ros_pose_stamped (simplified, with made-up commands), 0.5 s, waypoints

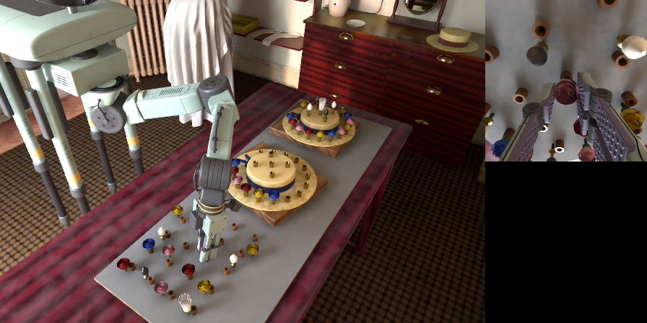R 742 -169 867, -7 -15 -99, 92 -40 0, 25. Base. Camera 1152 -604 1639, -44 64 -63, 82 57 1
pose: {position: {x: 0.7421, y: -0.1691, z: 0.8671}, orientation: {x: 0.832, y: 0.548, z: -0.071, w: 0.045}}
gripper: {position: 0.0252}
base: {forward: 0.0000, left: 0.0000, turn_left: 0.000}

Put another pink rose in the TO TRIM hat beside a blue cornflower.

pose: {position: {x: 0.7561, y: -0.1251, z: 0.9294}, orientation: {x: 0.832, y: 0.548, z: -0.071, w: 0.045}}
gripper: {position: 0.0208}
base: {forward: -0.0001, left: -0.0001, turn_left: 0.000}
